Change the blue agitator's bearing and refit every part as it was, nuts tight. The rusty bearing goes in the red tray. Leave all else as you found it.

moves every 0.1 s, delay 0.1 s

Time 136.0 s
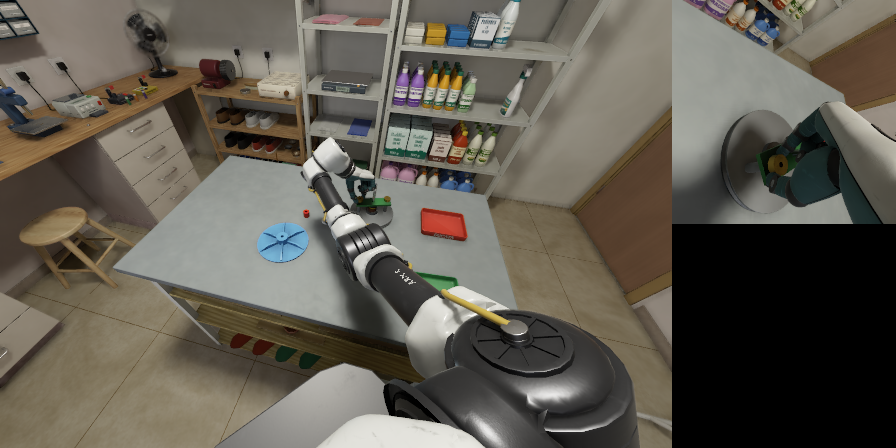C547 R521631407520596483567500574009t515528625i515562626m506543574r490540566l478539559e514593321 E467545

R498498496499451498500t501518494i503482493
R500497496501453503500m500500497r500500497
R502497496500455509500m500500497r500500497l501501498
R502496497499456513500m500500497l501501498
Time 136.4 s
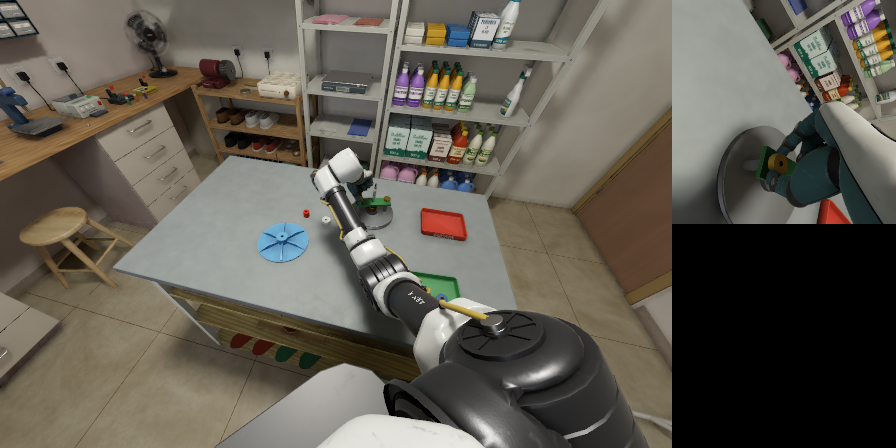C547 R521631407528596498505500600007t516530624i516562626m506543570r490540562l479539556e526607312 E467545

R502496498497459514500m500500497r500500497l500501498
R502496498495461514500
R502496499494460513500m500500497r500501497l500500498
R502496499493457510500
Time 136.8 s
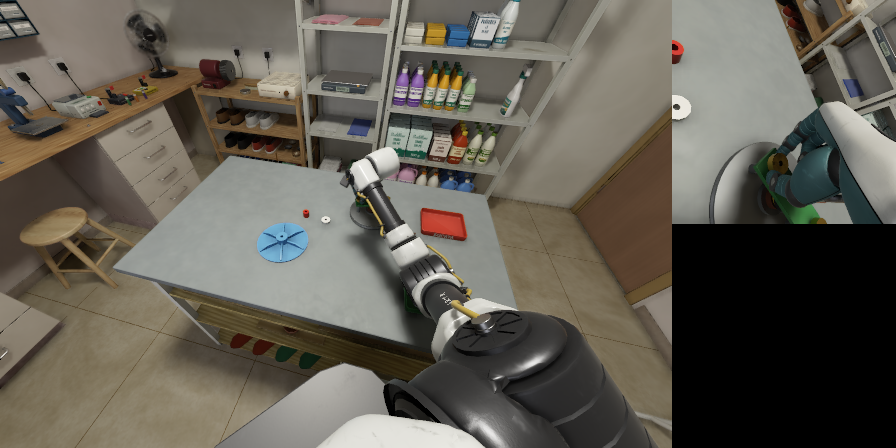C547 R521631407510599504450501587007t516530624i516562626m507543567r490540559l479540554e548607311 E467545

R501496499494455507500t500516495m500500497r500501498l500501498
R501496499496456504500
R500496499498458502500
R500496498500468501500m500501499r500501499l500501499
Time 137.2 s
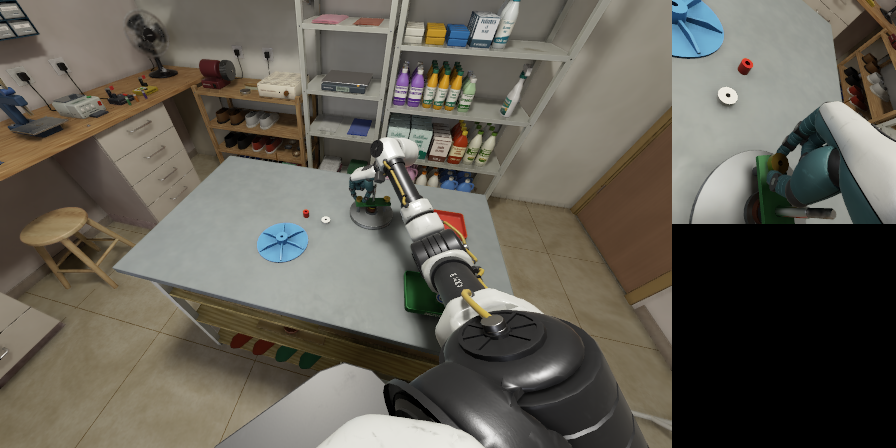C547 R521630407501600500410501543007t516530624i516562626m507544564r490541557l478541552e553596320 E467545

R500495498500484500500
hold
Rr499502499
hold
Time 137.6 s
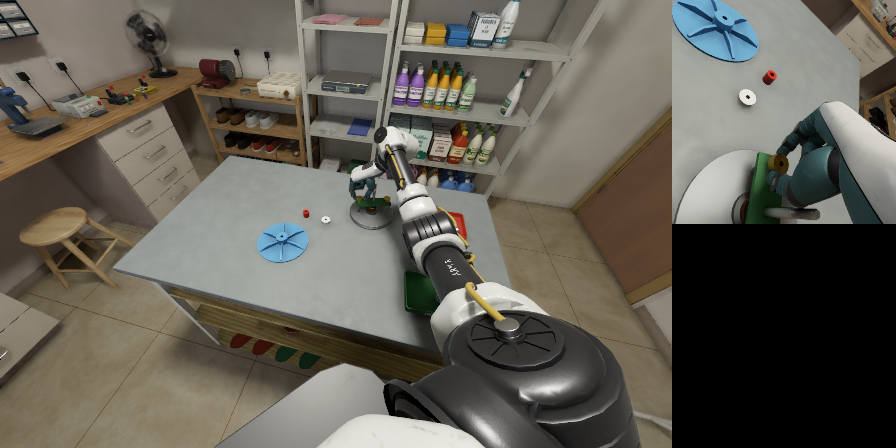C547 R521630407500600500402500522008t515530624i516562626m507544563r490542556l478542551e547588326 E467545

R500496498500500500500
R500488498
R500477497
R499462497
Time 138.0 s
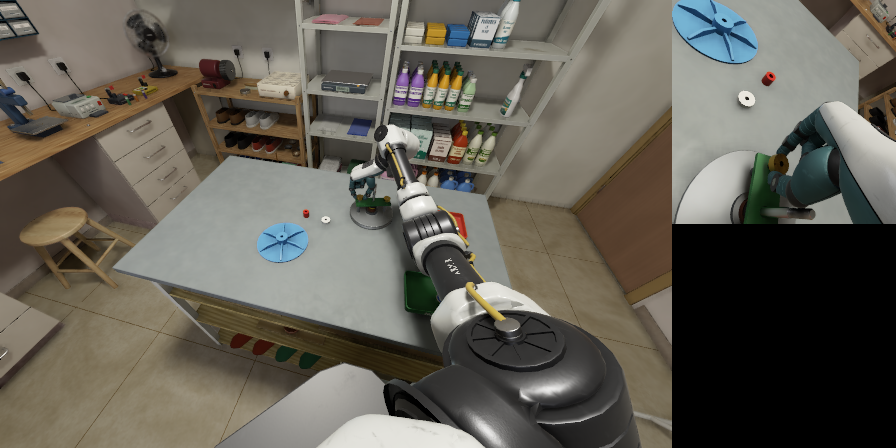C547 R521627407500600500402500522008t514530624i516562626m507544563r490543556l478542551e547588326 E467545

R496455494500501500500
R488457486500505500500
R480467476500509500500
R474483467500514500500
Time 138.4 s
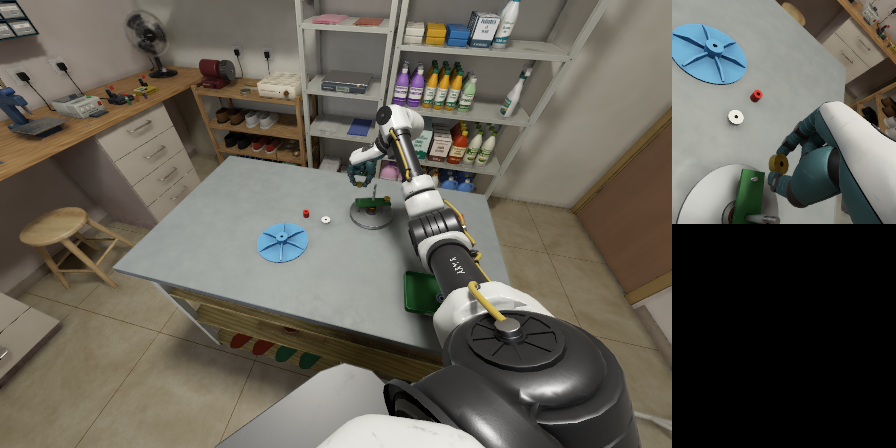C547 R518612404501600500404501526008t514530624i516562626m507544563r490543556l478542551e550587326 E467545

R471498464500517501500
R471514465499518501500
R472523467499519501500t503517495
R476532471500519500500
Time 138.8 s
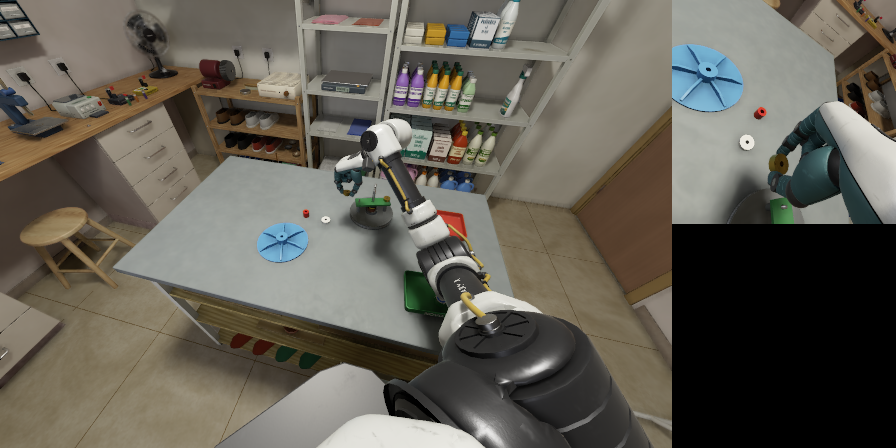C547 R507613391500600500412500548008t514530624i516562626m507544563r490543556l478542551e556598317 E467545

R479536475500519500500
R481538477500518500500
R482538478500518500500
R484537480500515500500
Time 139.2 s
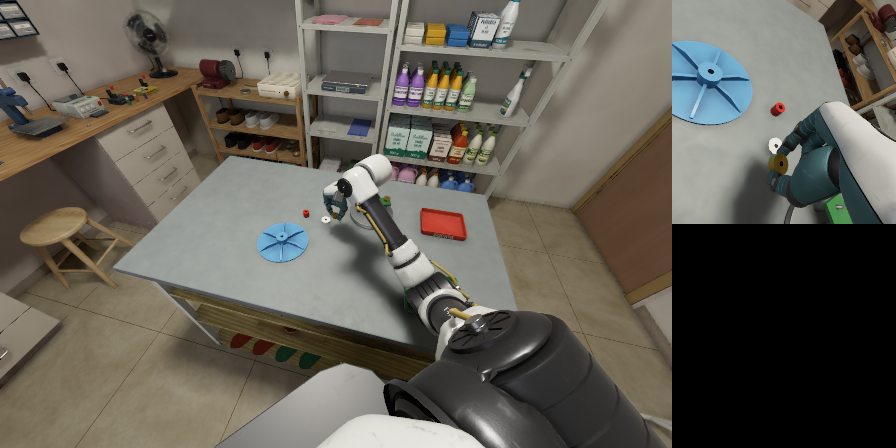C547 R499628381500600500428500569008t515530624i516562626m507544563r490543556l478542551e551613304 E467545

R488536485500512500500
R493532491
R498528496
R500519499
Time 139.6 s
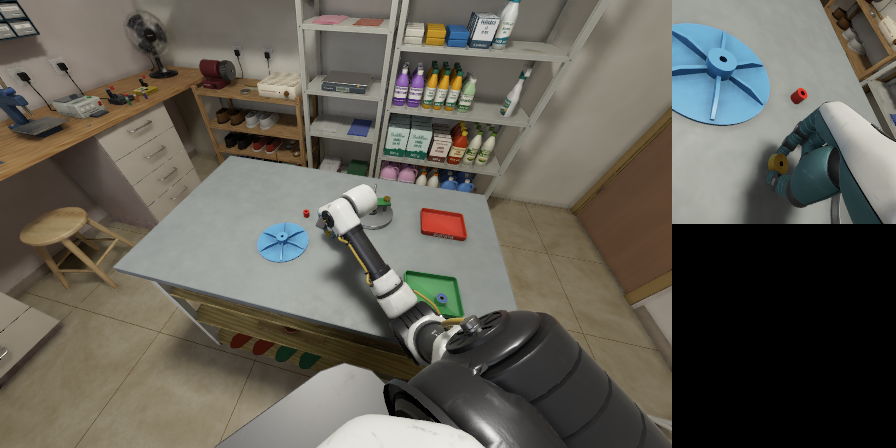C547 R495643376500600500438500579008t515530624i516562626m507544563r490543556l478542551e543622292 E467545

R500511499
R500505499
hold
R500501499
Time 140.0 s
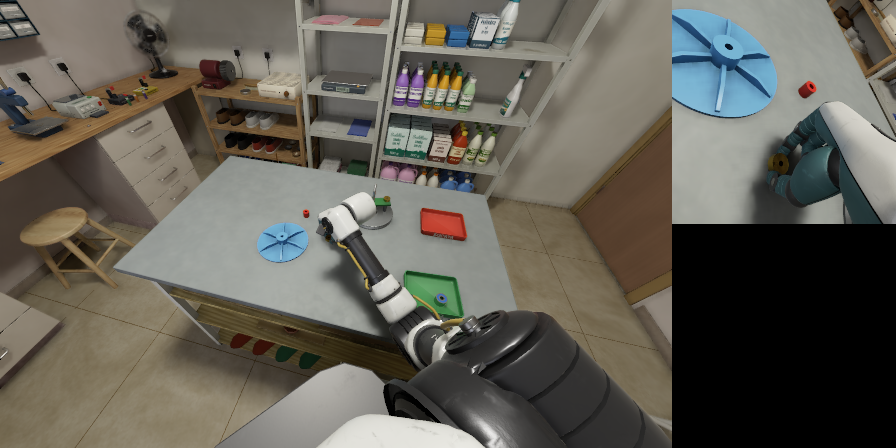C547 R495647377500600500438500578008t516530624i516561625m507544563r490543556l478542551e543623290 E467545

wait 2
R500500499t500509498i501491498
R500499499500499499500t500501500i500500501
Rt500498500i500502500
R500499499500501500500t500496500i500504500
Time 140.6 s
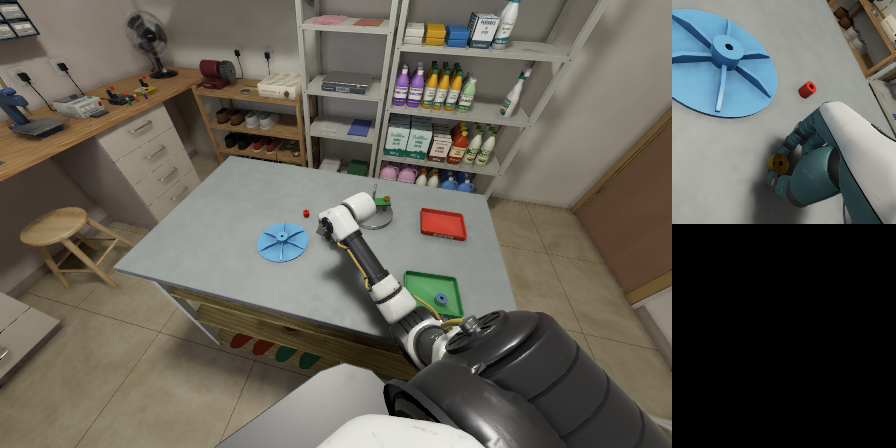C547 R495647377500600500438500578009t516529624i515562626m507544563r490543556l478542551e543623290 E467545

R500497499t500490500i500511499m500500502r500499502l500499501
R500493499t500490500i500513499m500497504r501496504l501498505
R500485499t500495500i500509499m500498507r500499505l500499503
R499475499i499502500m500499507r500499503l501498505
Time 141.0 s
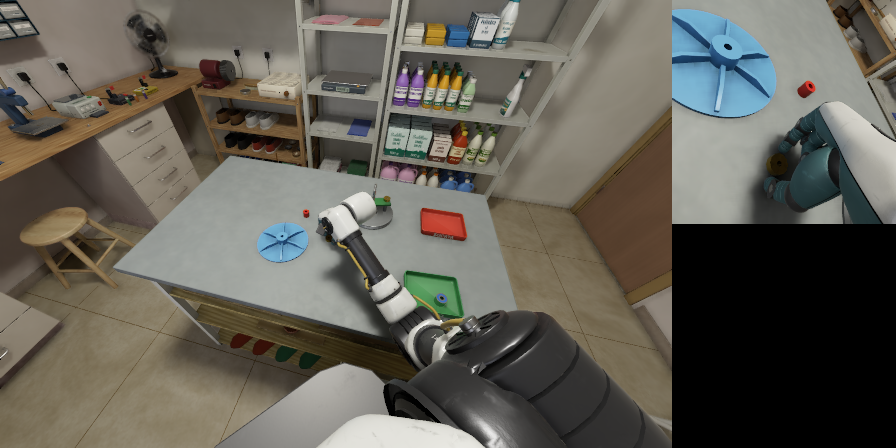C547 R495646376500600500438500579022t516521624i516572625m507544565r490542558l478541552e543623290 E467545

R499462499m500501506r500501505l500500503
R500451500m500501504
R505445502t499501500i500499500l500500502
R510444505r500500502
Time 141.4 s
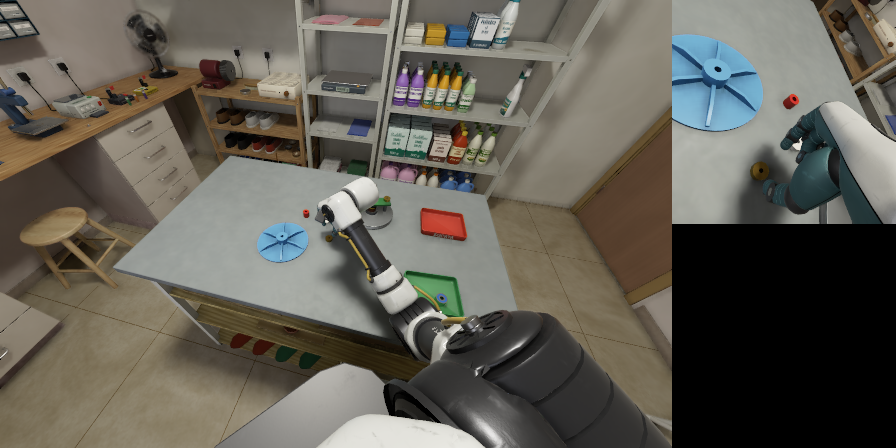C547 R495633376500600500438500579024t516520624i515574625m507543573r490541563l478540557e543620295 E467545

R517452509500504500500
R522461513500508500500r500499501l501500501
R525471515500514500500r500499501
R526479516499517500500l501499501
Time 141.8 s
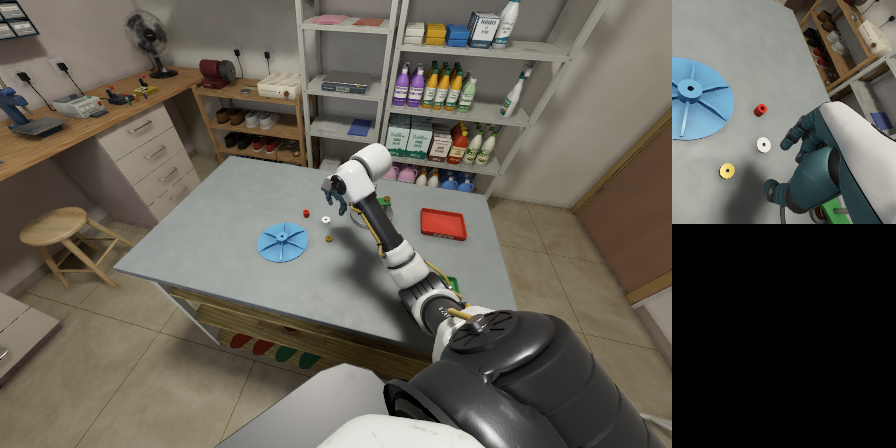C547 R501614380500600501443499582023t515520624i515574625m507543574r490541565l478540559e549612306 E467545

R527487516500519500500
R528491517500520499500
R529495518500520499500
R529496518500520500500
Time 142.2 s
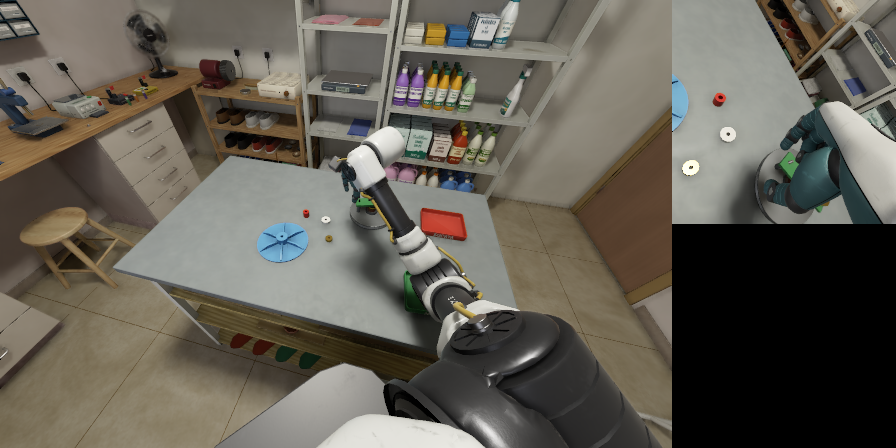C547 R512608387500600500465500594023t515520624i515574625m507543574r490540566l479539560e554607310 E467545

R530498517501520500500
R529499517501520500500
R529500517501519499500
R528502517500519499500
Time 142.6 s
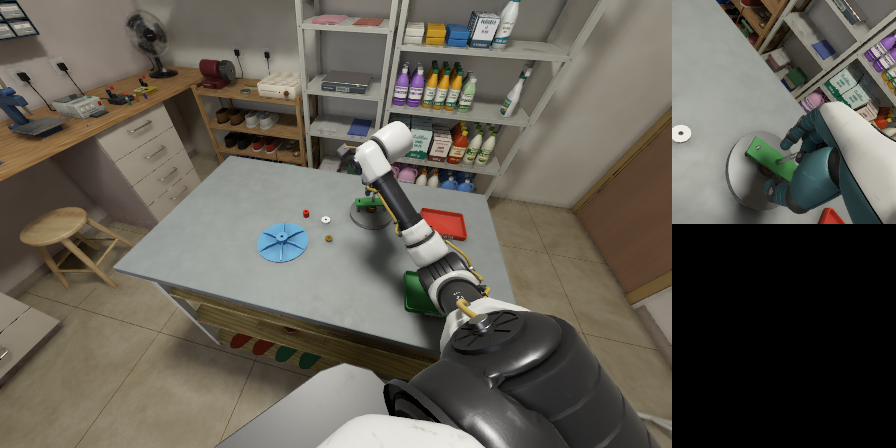C547 R524608395500600500492500600023t515520624i515574625m507543574r490540566l479539560e557604311 E467545

R529507517500518499500
R529513517501516500500
R529523517501510500500
R527530516
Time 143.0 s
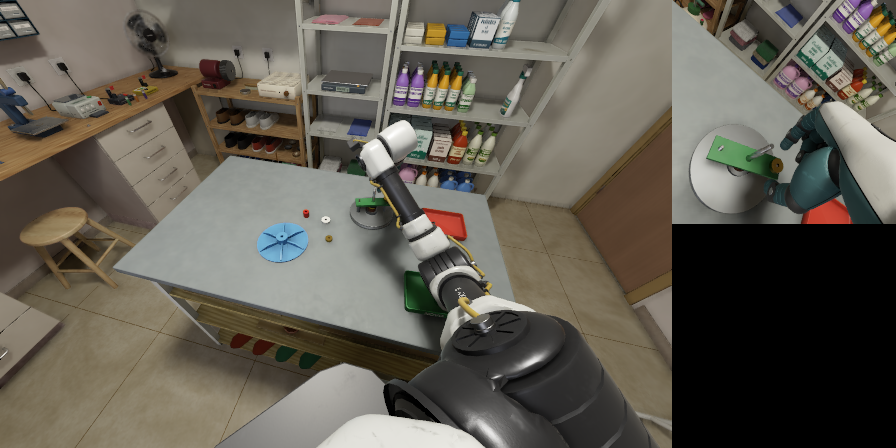C547 R536611403500600500517500598023t515520624i515574625m507543574r490540566l479539560e558602313 E467545

R521530512
R514522507
R506511502
hold
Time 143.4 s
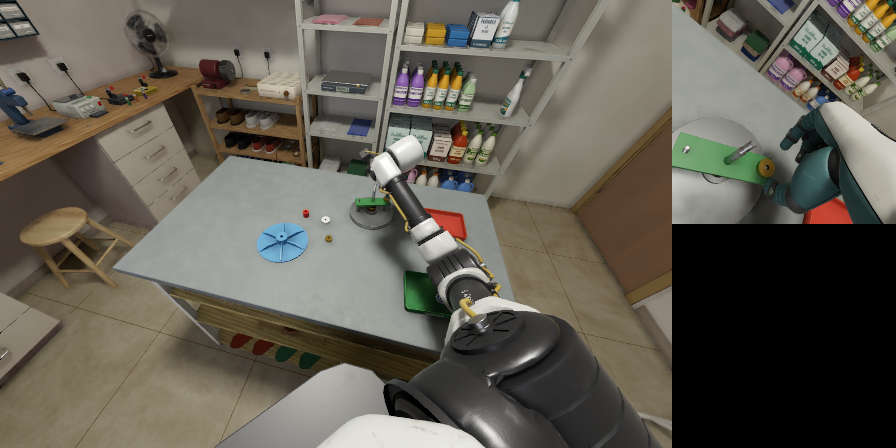C547 R545623408500600500521500598023t515520624i515574625m507543574r490540566l479539560e562602311 E467545

hold
hold
R499500499500504500500t500502500i500498500
R499502499500508500500t501508499i501493499m500500499r500500499l500500499
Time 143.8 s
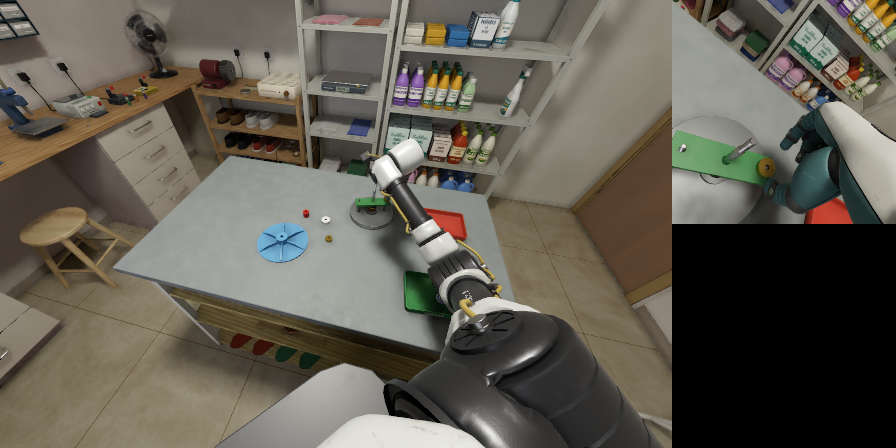C547 R545624409500600500521500598023t515520624i515574625m507543574r490540566l479539560e562602311 E467545

R498504499500512500500t500503500i500498500m499500501r499500500l500501500
R498505499500515500500t501508499i501492499m500500499r500500498l500500499
R498506499500516499500t500501500i500499500m500501501r500500501l500500501
R499507499500515499500t501508499i501492499m500501498r500500499l500500499
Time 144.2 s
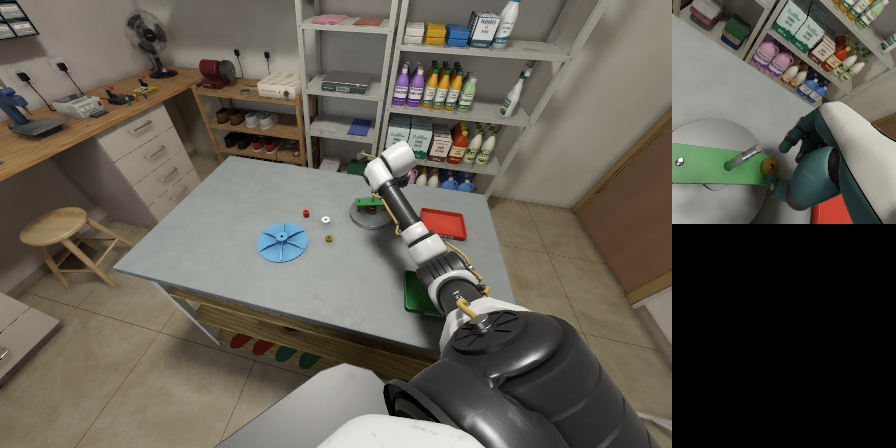C547 R545627409500600500538500593013t516527624i516567625m506543573r490540565l479539559e557604312 E467545

R499507498500511500500t499496501i499503501m500500501r500500501l500500501
R500507498500506500500
R500504499
hold
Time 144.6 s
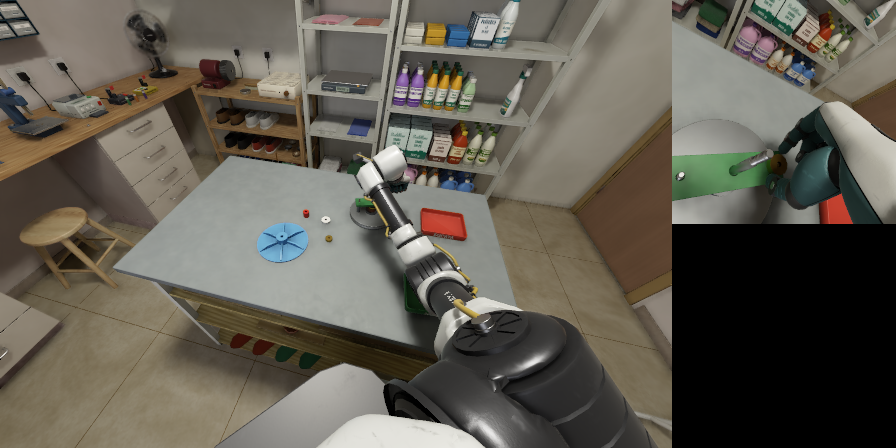C547 R545630409500600500550500587015t515525625i515569625m507543574r490540566l478539560e551606312 E467545

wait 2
Rt500507500i500494500
R500497498500498500500
R500498498500495500500t500507500i500494500
R500498499501490500500t500501500i501494500
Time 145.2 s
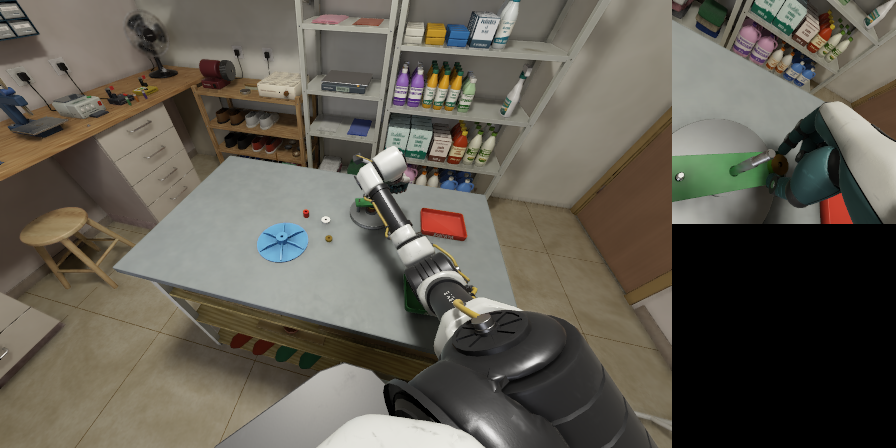C547 R545631409500600500549500587011t515528625i515565626m507543574r490540566l478539560e551606312 E467545

R500498499501480500500t500503499i500498500
R500498499500469500500t501513496i502490496m500500499r500500499l500500499
R500498499500460500500t501523492i503481492m500500497r500500497l501500497
R500498499500455500500t502529489i505474489
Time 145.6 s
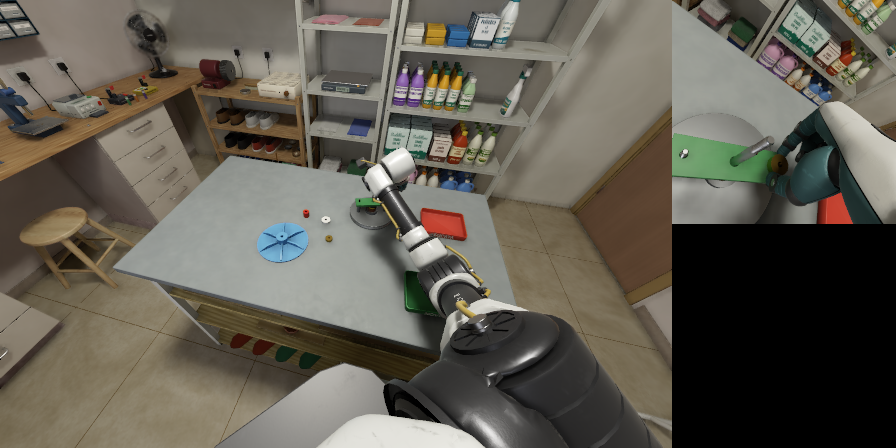C547 R545631409501600500525500597008t516529625i515563626m507543574r490540566l478539560e559605310 E467545

R500497499500453500500m500500497r500500497l501501497
R500497499500453501500m500500497r500500497l501500497
R500497500500455501500m500500497r500500497
R500497500500456501500m500500497r500500497l500500498
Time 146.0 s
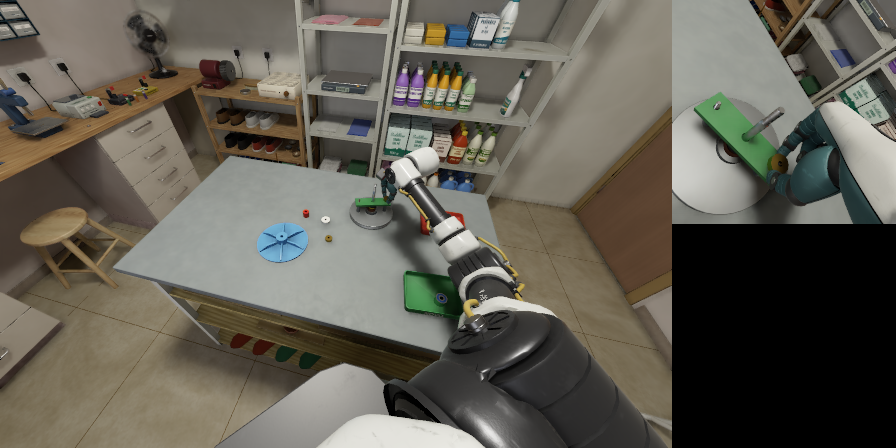C547 R544631409501600500463501593007t516531624i515562625m507543570r490540562l479540556e572597310 E467545

R500497500500457500500
R500497500500457500500m500500497r500501497l500500498
R499497499500467501500
R499497499501483501500t499527489m500500497l500501498
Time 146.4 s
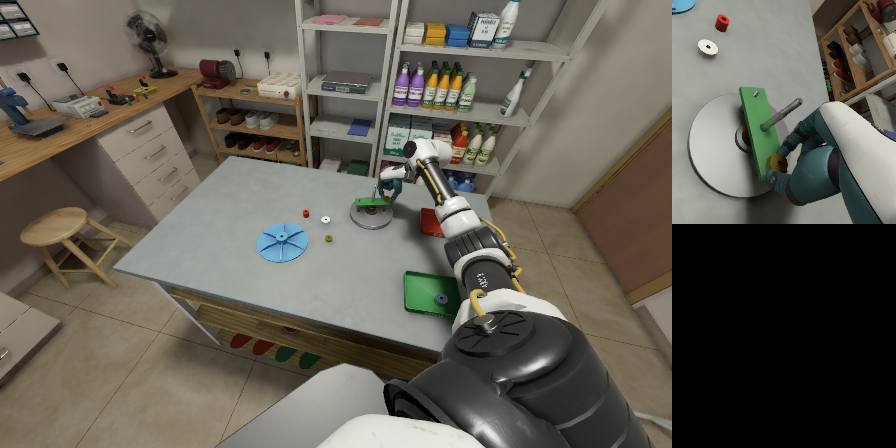C547 R545631409501600500417501555007t518531624i515562625m507544567r490540559l479540554e567589319 E467545

hold
Rm500501498r499501499
hold
R499497499500501500500t498519493i503482493r500501499l500501499
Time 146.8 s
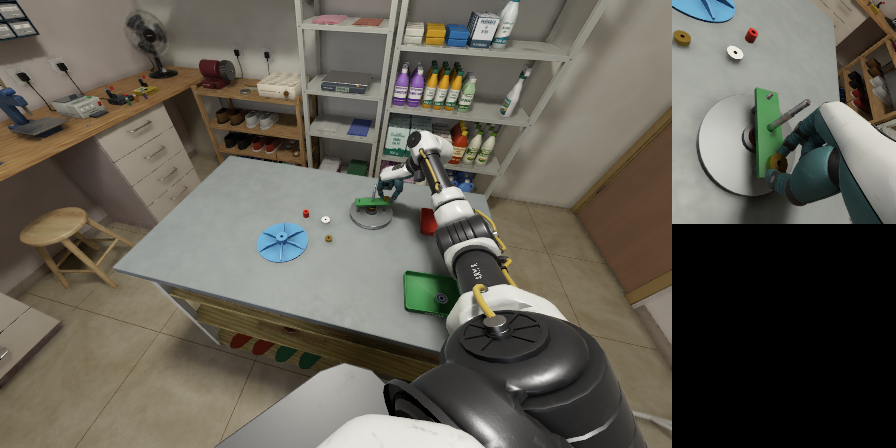C547 R545631409500600500409500542007t518531624i515562625m507544564r490541557l478541552e563587322 E467545

R499497499500505500500t500506499i501495499m500499500r501500500l500501500
R499497499500511500500t500499500i500501500m500499501r501499501l500499500
R500497498500522499500t501497500i500504500r500499501l500499501
R500498498500532500500t500496500i500506500m500500501
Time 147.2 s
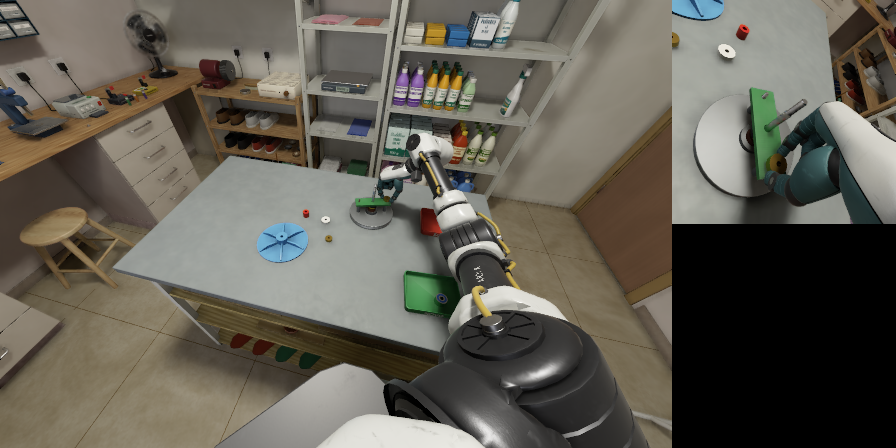C547 R545630409500600500414500551010t518528625i515563625m507544564r491541557l478541552e565588320 E467545

R500497498500538500500t499496500i500506500m500500502r500499502l501499502
R499497498500541500500t498497500i500503500m499500506r499501505l501499505
R498497498501544500500t498499500m499500506r500501505
R498498498501547501500m500500506r500499504
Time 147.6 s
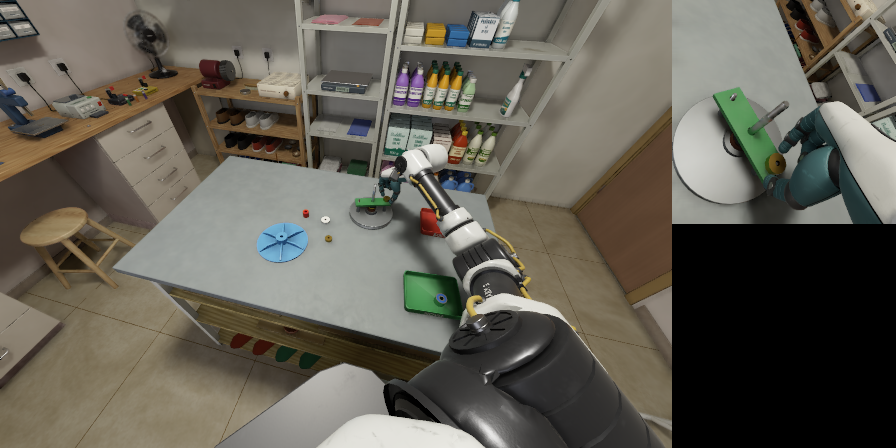C547 R545630409501600500452501588016t517524625i515569625m506543568r490540561l479539555e573594312 E467545

R499499499501549501500m500500505r500499503l500500502
R500499499500553500500m500500502r500500502l500500502
R499499499500556500500m500500502r500500502
R499499498499559500500r500500502l500500502
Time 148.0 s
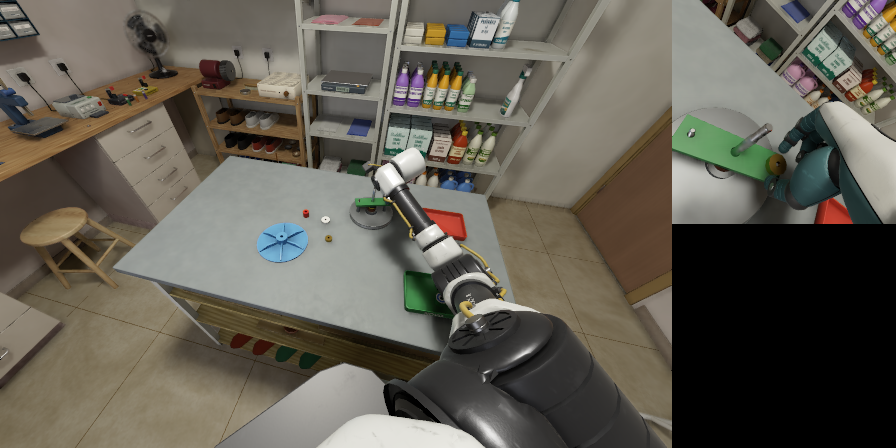C547 R545630409500600501520500598016t516524625i515569625m506543573r490540565l479539558e564603309 E467545

R499499498499559499500
R498499498499558499500
R498499498499554499500
R499499497500537499500
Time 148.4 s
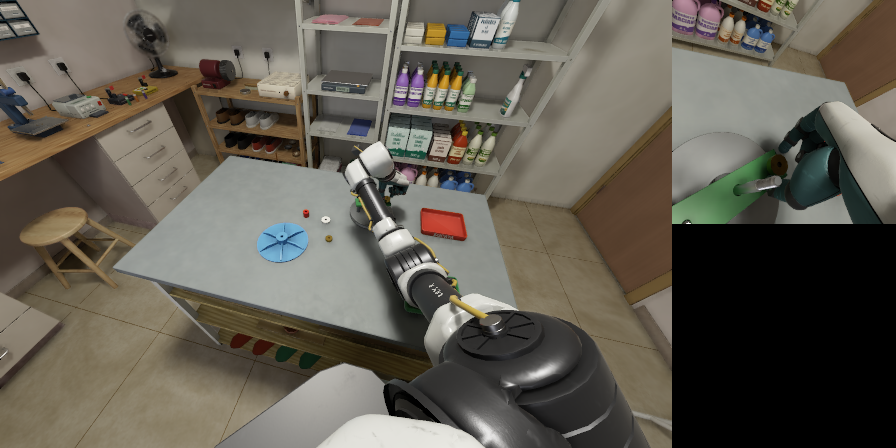C547 R545630409499600501584500554016t516525625i515569625m507543574r490540566l478539560e540604316 E467545

R499498497500517499500
hold
Rt500500499
hold
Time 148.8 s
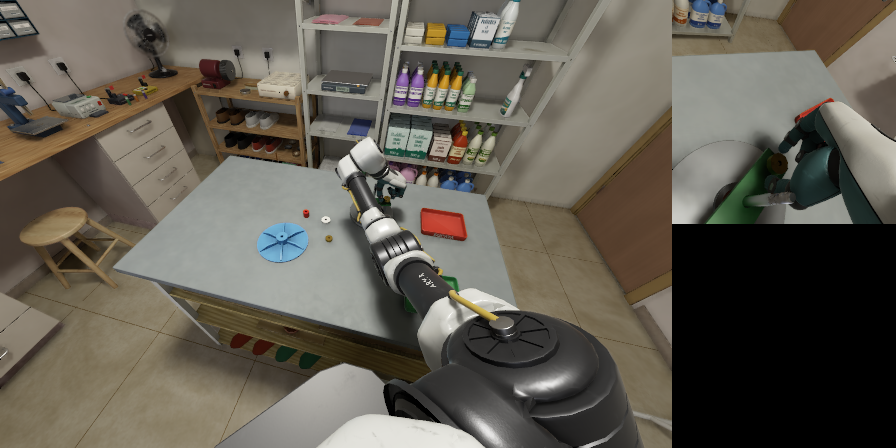C547 R545630408500600501595499532016t515525625i515569625m507543574r490540566l478539560e532598321 E467545

R499498499
Rt500502500i500497500
R500498499500497500500t500503501i500496500
R500498499500492500500i500496500
R501498499499482500500t500504500i500495500
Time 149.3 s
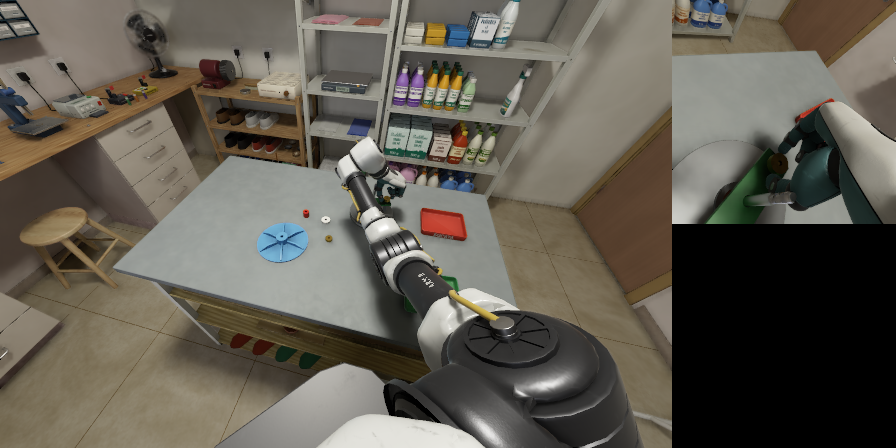C547 R545630408500600500594500534013t515527624i516567625m507543574r490540566l478539560e532598321 E467545

R500498499499471500500t500505500i500495500
R500498498500458500500t500503500i499500500
R501498498500448501500t500506498i500495498m500500499r500500499l501500499
R501498498500443501500t501512496i502488496m500500497r500500497l501500497
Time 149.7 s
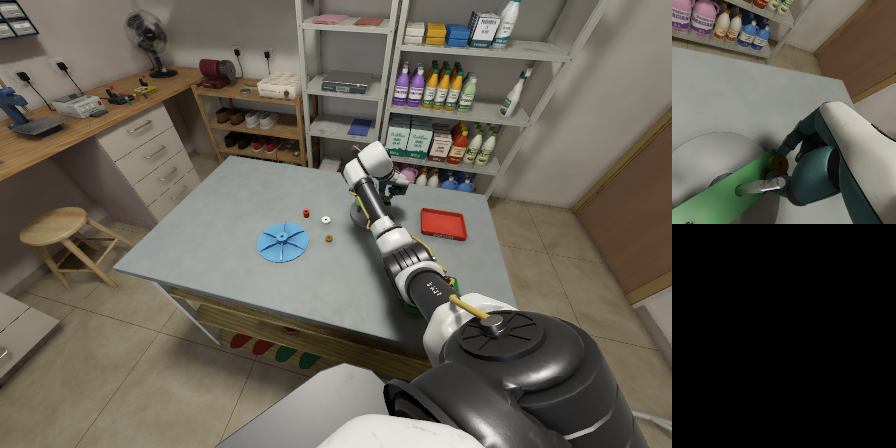C547 R545630409500600500575500566009t515529625i515564626m507543574r490540566l478539560e541604315 E467545

R500498499500442500500t501517494i503483494
R499498499501443500500t500517495m500500497r500500497l501500497
R499498499500445501500m500500497r500500497l500500497
R500497499500449501500m500500497r500500497
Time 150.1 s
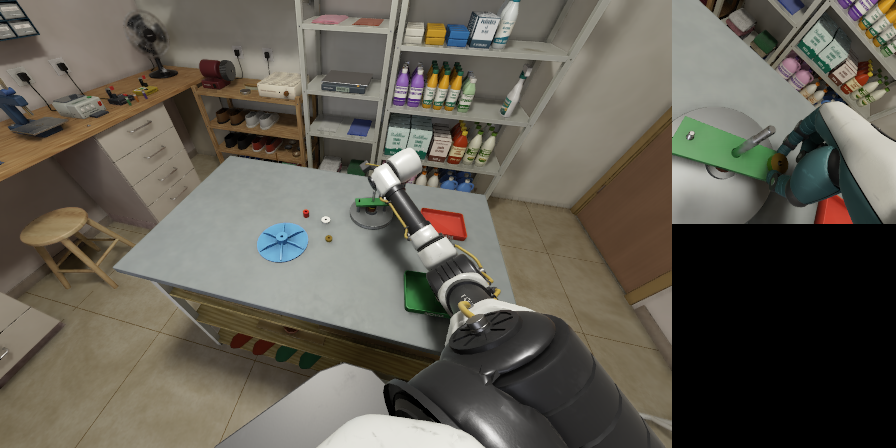C547 R545631409501600500505500600007t516530624i516563625m507543571r490540563l479539557e564603309 E467545

R500497499500453501500m500500497r500500497l500500498
R500498499500456501500m500500497r500500497l500501498
R500498499500456501500
R500498500500456501500m500500497r500501498l500501498
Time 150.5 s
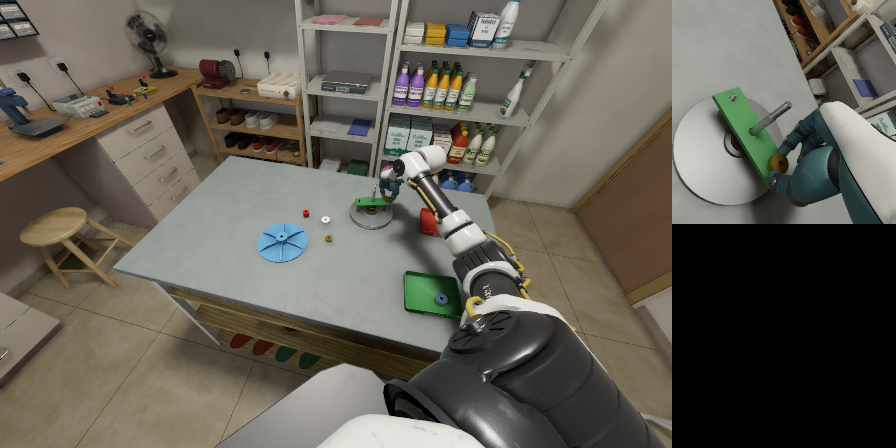C547 R544631409501600500442501581007t515531624i516563625m507543567r491540560l479540554e573594312 E467545

R500498499500461501500
R499498499500477501500
Rm500501498r499501499l500501499
hold
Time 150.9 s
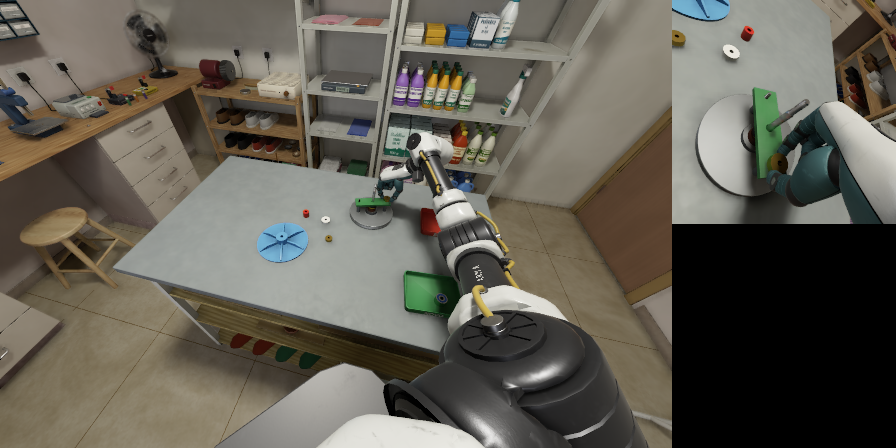C547 R545631409500600500410500544007t516530624i516562625m507543565r491540558l479541552e564587321 E467545

R499498498500500500500
Rm500501499r500501499
Rt500515495i502486496
R500498499499503500500t500507498i501494498
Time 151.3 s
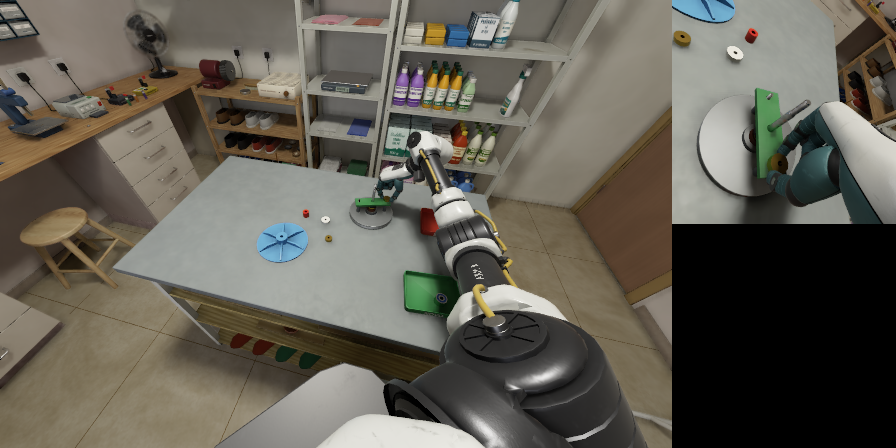C547 R544631409500600500409500542008t516530624i516562625m507545563r490541557l478542551e564587321 E467545

R499498499500507500500t500499500i500501500m500499501r500499501
R500498499500517500500t500498500i500503500
R500497499500528500500t501497500i500504500
R500497498500537500500
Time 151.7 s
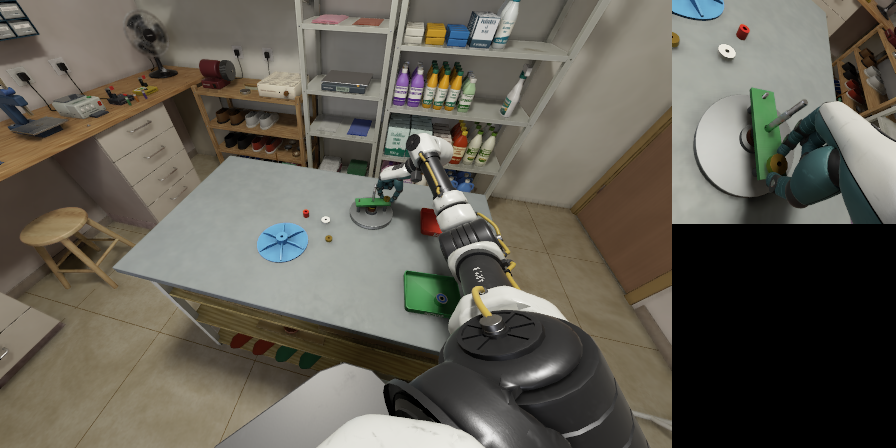C547 R545631409500600500415500552011t515528624i516564625m507544563r490541557l478542551e567589319 E467545

R499497497501541500500t500499500i500501500
R499498497501543500500t500498500i500501500m500500503r500500502l500499501
R499498498500545500500t499499500i499501500m500500506r500500504l501498505
R499498499500548500500i499502500m500500506r500499504l500499504
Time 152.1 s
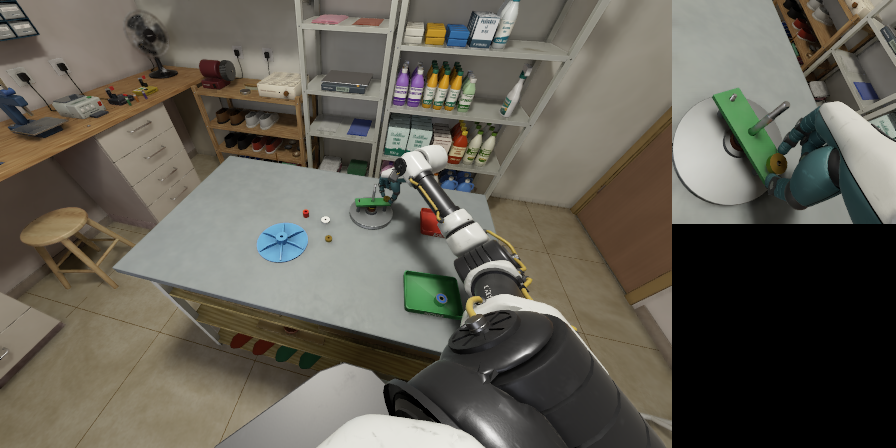C547 R545630409501600500454500589014t516526624i516566625m507544564r490541558l478541551e573595310 E467545

R499498500500552500500m499500506r500500506
R499498499500555500500m499500502r500500504l500500502
R499499498500558500500m500500502r500501503
R499499498500560500500m500500502r500500502l500500502
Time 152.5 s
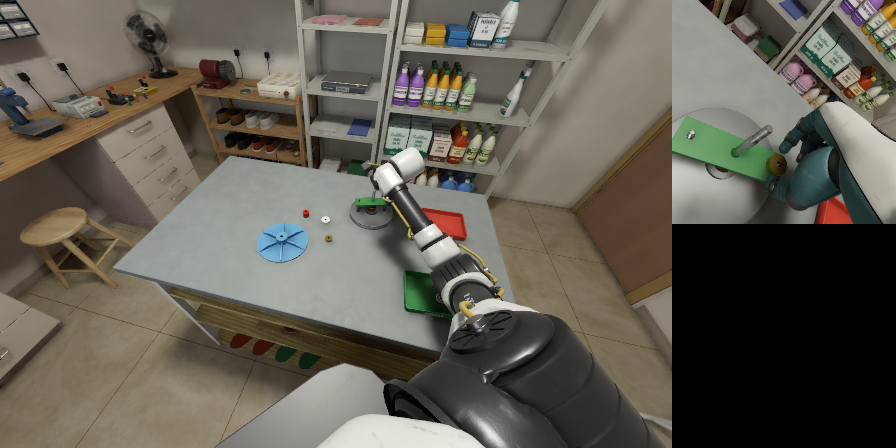C547 R545630409500600500521500598016t515525624i515569625m506544571r490540564l478540556e561604310 E467545

R499499498499558499500l500500502
R499499498499556499500m500500502
R498499498499545499500m500500502
R498499498499524499500l501500501
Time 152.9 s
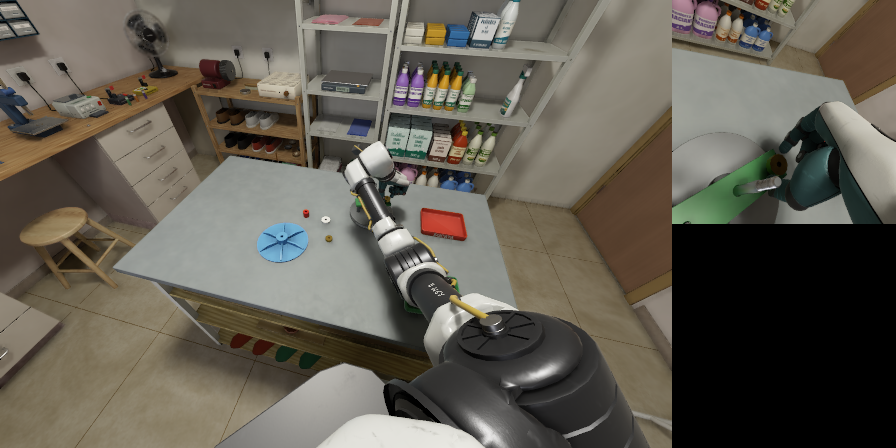C547 R545630409499600501585500552016t515525624i515569625m506543573r490540566l478540558e537602318 E467545

hold
R500498497500501500500l500499501
Rl500499501
hold
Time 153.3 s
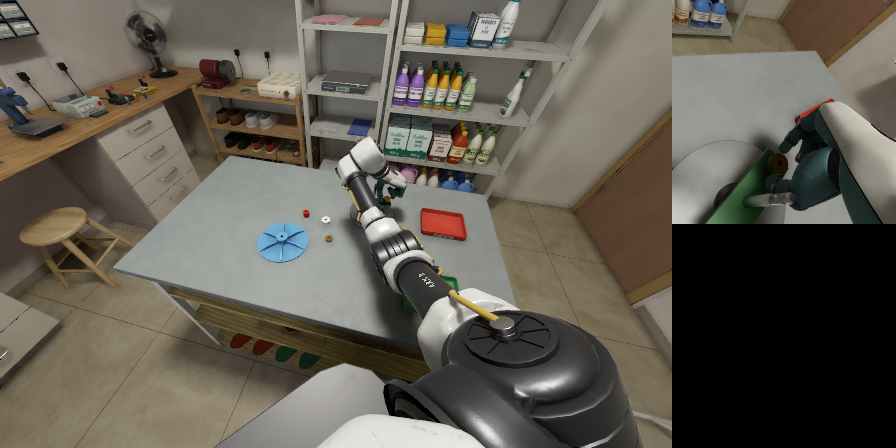C547 R545630409500600500595500533016t515525624i515569625m506543574r490540566l479540559e532598321 E467545

hold
hold
R500498499500496500500t500505500i500497500
R500498499500490500500
R500498499500480500500t500505500
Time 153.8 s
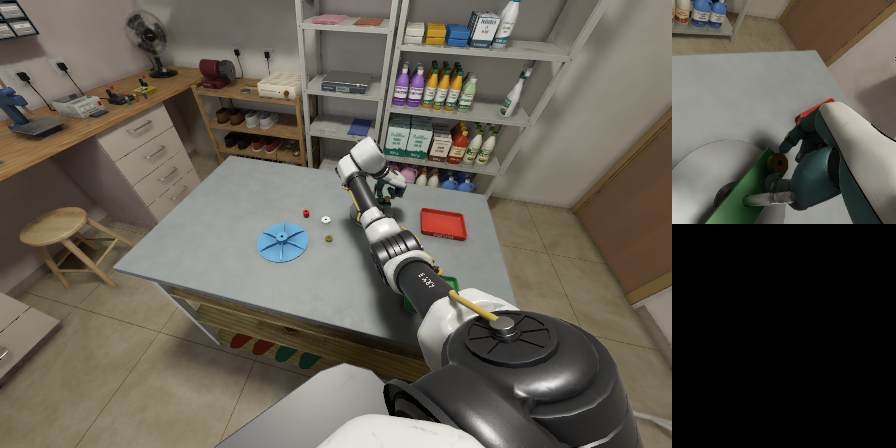C547 R545630408500600500594500534014t515526624i515568625m506543574r490540566l479539560e532598321 E467545

R500498499500468500500t500504500i500497500
R501498499500456500500t500499500i500497501
R502498498500447500500
R501498498500442500500i500495500
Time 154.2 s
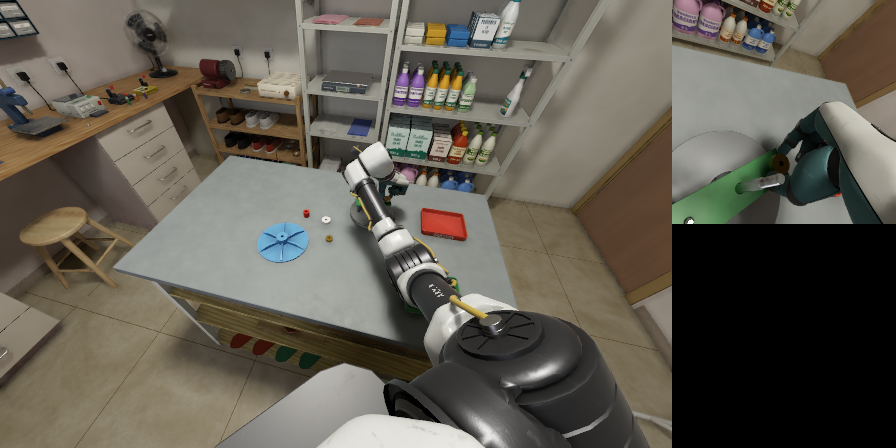C547 R545631409500600500573500569010t516529625i515566625m506543574r490540566l479539560e543605315 E467545

R500498499500441500500i501493500
R499498499500443501500t500504499i501495499
R498498499500445501500t500511497i502490496m500500498r500500498l500501498
R498498498500450501500t501517495i503484494m500500497r500500497l501500497
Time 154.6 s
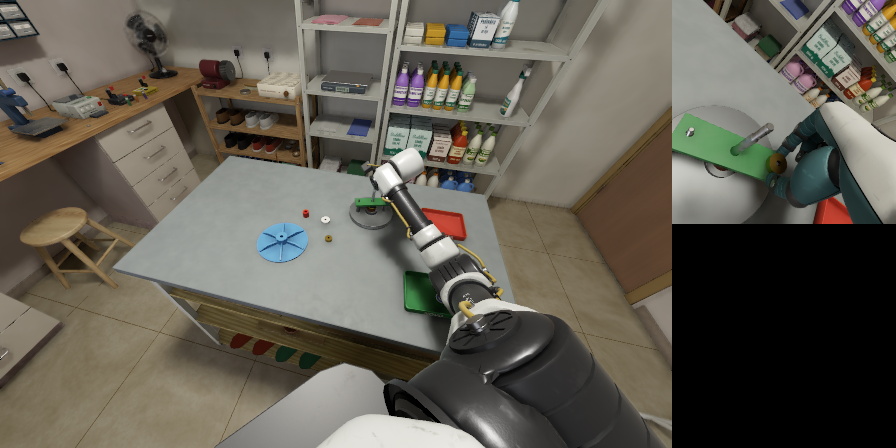C547 R545631409501600499501501600010t516528625i515562626m506544574r490540566l479539560e565602309 E467545

R498497498500454501500t501517495i503482493l501500497
R499497498500456501500m500500497r500500497l501501497
R499497498500456501500m500500497r500500497l501500497
R500497498500456501500t503516495m500500497r500500497l500500498
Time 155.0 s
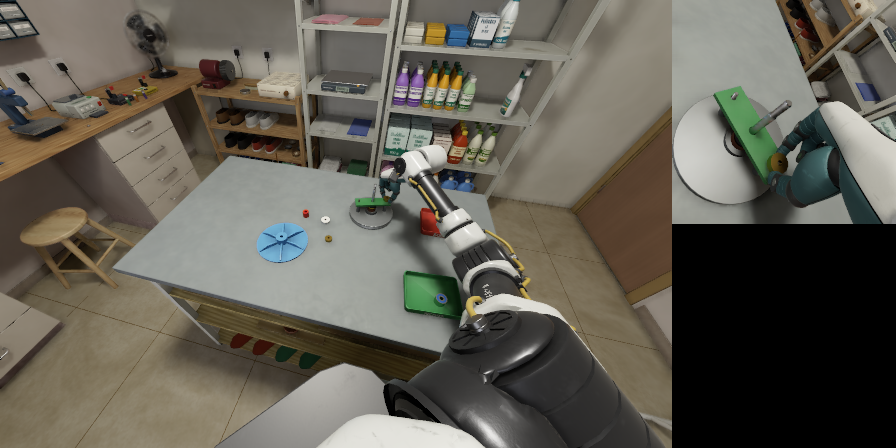C547 R545631409501600500440501580007t514530624i516562625m506544571r490540563l479539557e572594312 E467545

R499497498500464501500m500500497r500500497l500500498
R498497497500479501500
Rm500500497r500501497l500501498
hold
